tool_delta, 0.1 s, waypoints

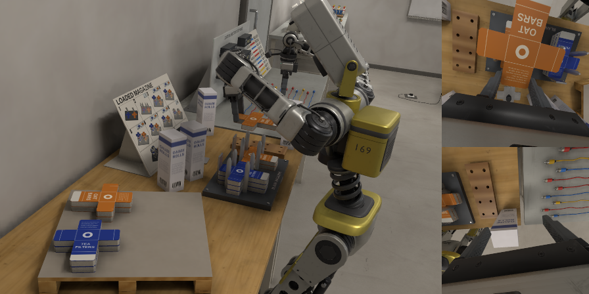R 315 528 1864, 0 100 0, 14 0 99, 110. L 115 559 1563, 20 98 -8, -33 -1 -95, 56. Base. Camera 771, 4 40 91, 100 -9 0

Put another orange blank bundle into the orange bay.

R500499500500500500499 L498478525501499498486 B500500500
